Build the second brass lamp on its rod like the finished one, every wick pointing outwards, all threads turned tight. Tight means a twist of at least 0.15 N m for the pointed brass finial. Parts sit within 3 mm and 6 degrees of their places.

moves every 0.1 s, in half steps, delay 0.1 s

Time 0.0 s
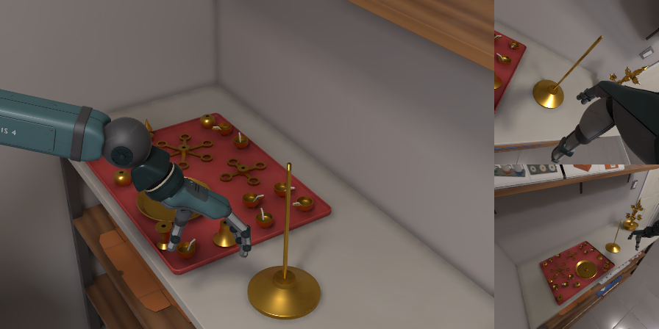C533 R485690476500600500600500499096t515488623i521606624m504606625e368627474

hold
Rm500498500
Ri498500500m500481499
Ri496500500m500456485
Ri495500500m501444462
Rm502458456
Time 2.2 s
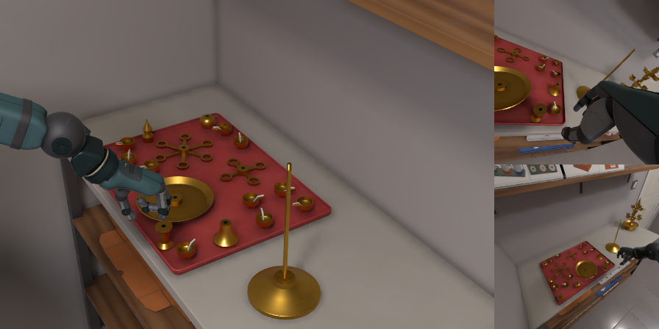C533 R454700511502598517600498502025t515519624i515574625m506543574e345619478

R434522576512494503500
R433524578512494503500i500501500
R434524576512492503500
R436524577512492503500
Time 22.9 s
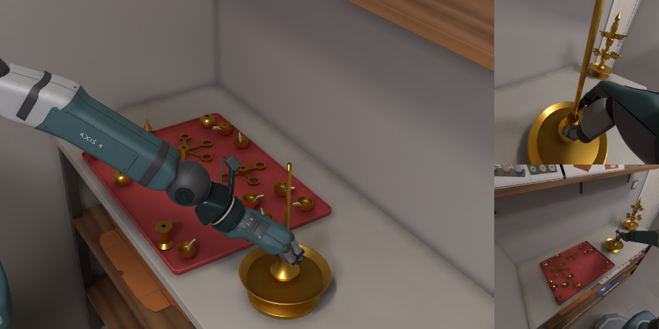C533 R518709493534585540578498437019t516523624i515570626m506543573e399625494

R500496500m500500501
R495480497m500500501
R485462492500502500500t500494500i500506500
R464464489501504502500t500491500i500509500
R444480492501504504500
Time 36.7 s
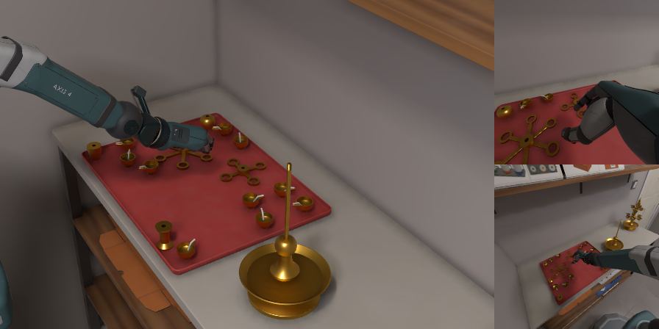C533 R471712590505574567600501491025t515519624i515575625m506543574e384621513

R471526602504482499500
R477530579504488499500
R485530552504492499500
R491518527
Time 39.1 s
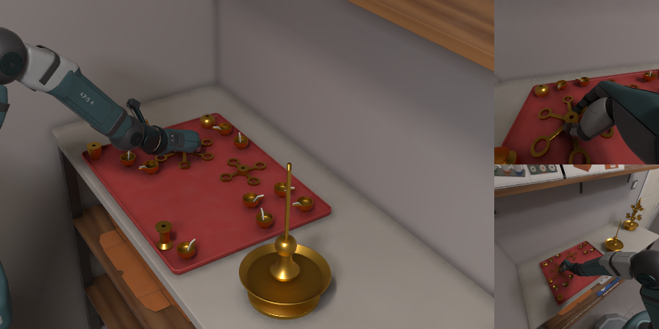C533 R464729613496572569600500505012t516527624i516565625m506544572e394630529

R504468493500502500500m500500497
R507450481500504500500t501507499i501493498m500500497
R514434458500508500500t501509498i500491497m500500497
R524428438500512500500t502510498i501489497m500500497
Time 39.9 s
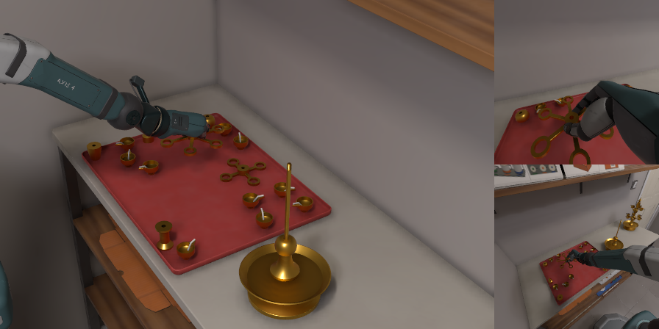C533 R471707595505572570600500492011t515528624i515564625m507544564e384622514

R536442414500518500500
R536442414500518500500
R536440414498518500500
R536440414498518500500
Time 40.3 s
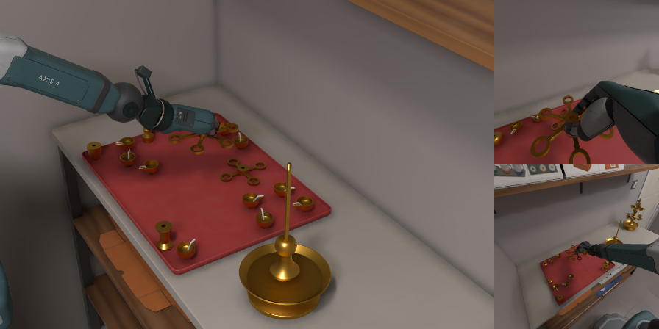C533 R479694577514572568598500479011t516528624i515564625m507545563e376619505

R536442414500520500500
R536442414500520500500
R537440414500520500500
R538440413500520500500
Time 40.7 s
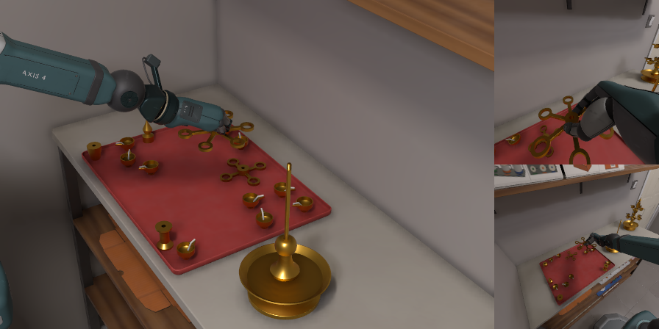C533 R486682559523572566594500466011t516528624i515564625m507545563e370618500

R536442412498520500500
R536444412498518500500
R538442413500520500500
R538444413500520500500
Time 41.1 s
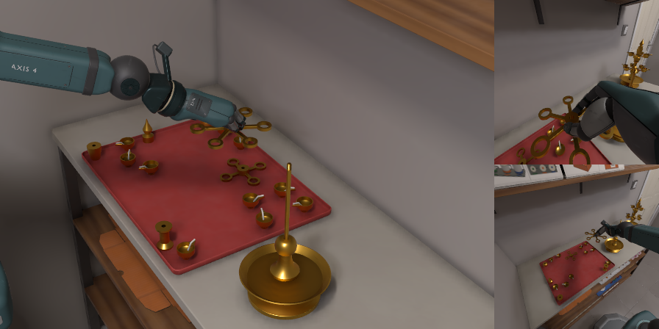C533 R494670541532572561588500453011t516528624i515564625m507545563e367617498

R540446411500520498500
R541450409500520498500
R541454409498518500500
R541458407498518500500
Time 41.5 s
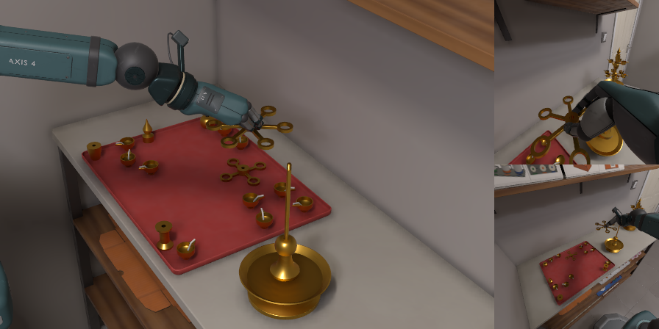C533 R502658523541572556581500441011t516528624i515564625m507545563e368617498

R544464406500520500500
R546472406500518500500
R545486410500518500500
R540502419500516498500
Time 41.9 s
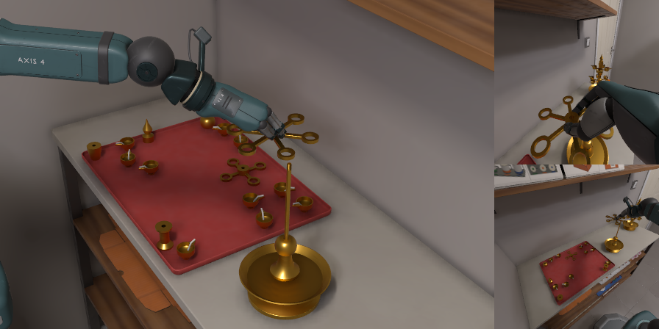C533 R512652503548572550572500431011t516528624i515564625m507545563e375618497

R528520443500510498500
R514528468
R505520487498502500500
hold
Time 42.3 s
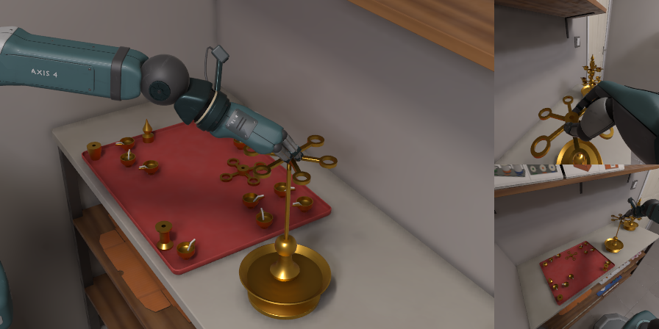C533 R518656493551572547568500426011t516528624i515564625m507545563e381619496

R499500498
hold
hold
R499502498498500501500
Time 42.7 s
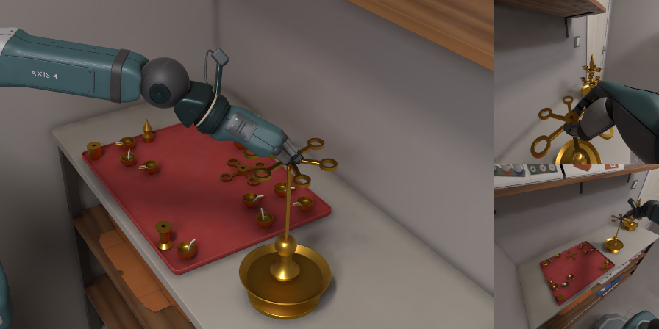C533 R518656493551572547567500426011t516528624i515564625m507545563e381619496

R499506498496498501500
R499508498
R498510500
R500512500
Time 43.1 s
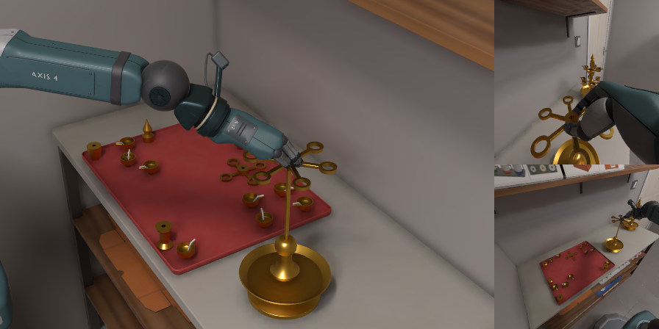C533 R517658492551573546568499427011t516528624i515564625m507545563e381619496

R500520500
R500542500
R500566500
R500586500
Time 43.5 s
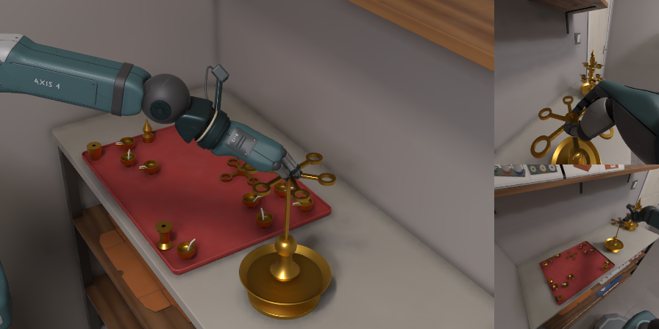C533 R517665492551573546568499427011t516528624i515564625m507545563e382619496

R500598500
R498602500
R498600500
R500582500
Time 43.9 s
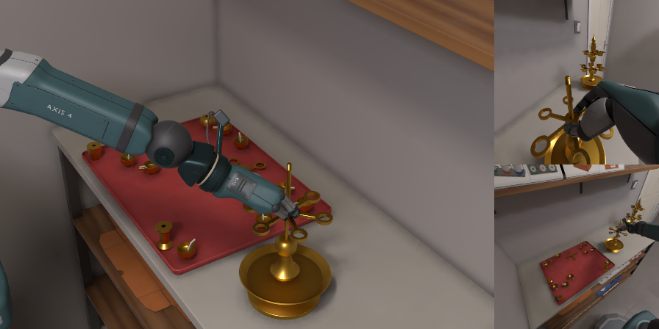C533 R517686493551573546568499427011t516528624i515564625m507545563e386620495

R500560500t502510498i502489497
R498532500t501503499i501496499
Rt500499500i500501500
Rt500497500i500503500
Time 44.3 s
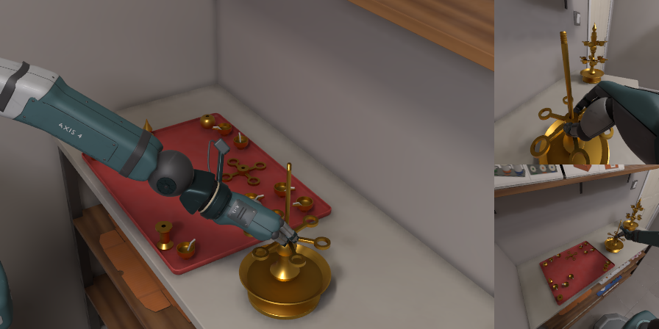C533 R517697493551573546568499427012t516527624i515565625m507545563e391622495

Rt500495500i500505500
Rt499494500i500507500m500499505
Ri500505500m500498507
Rt499498500m500498508
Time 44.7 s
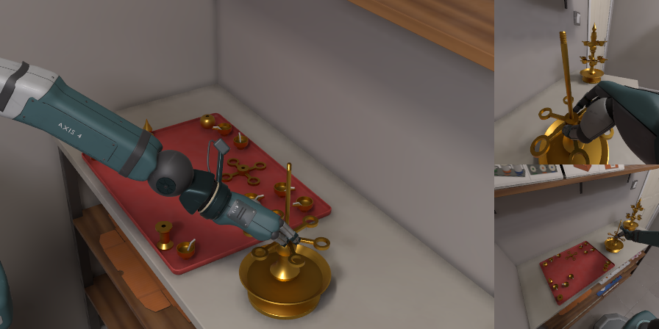C533 R517697492551573546568499427020t516522624i515571625m507544565e391622495

Rm500500506
Rm500501504
hold
Rm500500502
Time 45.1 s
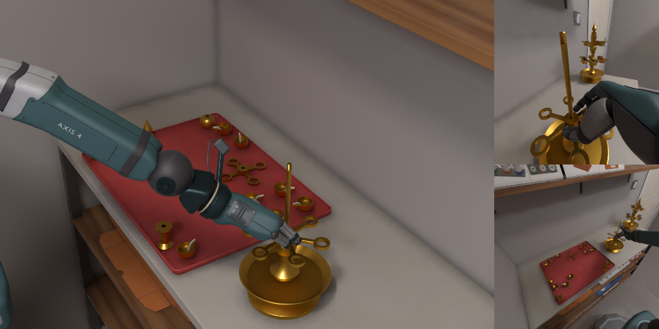C533 R517697492551573546568499427022t515521624i515572625m507544573e391622495

hold
R500496500
R494480501500500502500
R483464502497498503500t500496500i500504500
R457466508495494505500
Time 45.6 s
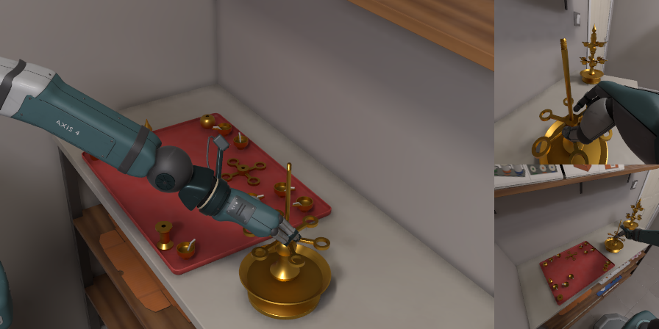C533 R516694493550574546568499427022t515521624i515573625m507543574e390622495

R432480516490490508500
R414490530485484511500
R409496546483478512500
R412506557483474512500
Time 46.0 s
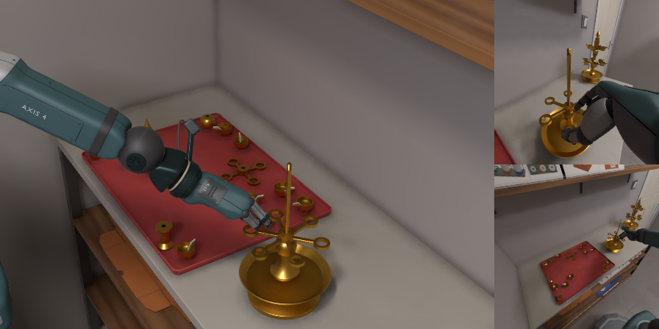C533 R501690497541580543575497434027t515517624i515576625m507543574e377618496

R414518563482470514500
R420534565482470514500
R422544565485468513500
R427552564485468511500
